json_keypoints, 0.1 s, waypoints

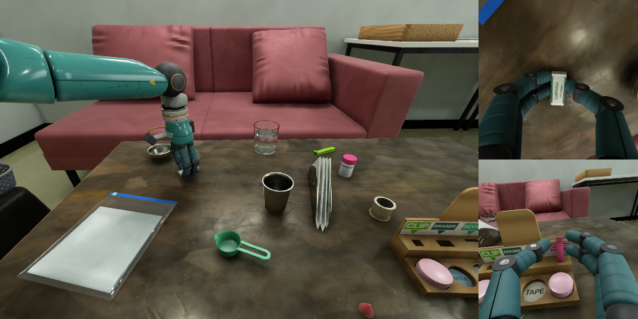R 451 -370 96, 99 16 -1, 16 -99 -3, 20, tips 0 -20 146, 12 18 147, -12 18 146. L 597 281 17, 0 0 -100, 59 81 0, 17, tips 0 18 145, 12 -17 146, -12 -17 146. Base. Head 14 32. Camera 172 21 340, 83 20 -52, 24 -97 0
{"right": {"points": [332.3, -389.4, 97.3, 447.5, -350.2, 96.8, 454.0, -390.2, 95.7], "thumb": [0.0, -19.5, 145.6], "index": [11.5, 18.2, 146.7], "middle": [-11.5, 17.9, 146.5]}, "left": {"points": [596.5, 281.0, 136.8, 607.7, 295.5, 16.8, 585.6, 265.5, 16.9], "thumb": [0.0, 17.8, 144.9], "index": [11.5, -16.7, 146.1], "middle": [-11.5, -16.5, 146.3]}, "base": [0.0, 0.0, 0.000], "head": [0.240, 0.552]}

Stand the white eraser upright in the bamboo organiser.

{"right": {"points": [332.1, -388.9, 97.1, 447.4, -350.2, 96.6, 453.7, -389.1, 95.6], "thumb": [0.0, -19.2, 145.6], "index": [11.5, 18.1, 146.7], "middle": [-11.5, 17.7, 146.4]}, "left": {"points": [596.5, 281.1, 151.8, 603.5, 289.6, 31.8, 589.8, 271.4, 31.8], "thumb": [0.0, 9.3, 141.9], "index": [11.5, -11.3, 143.8], "middle": [-11.5, -10.3, 144.0]}, "base": [-0.1, 0.1, 0.000]}
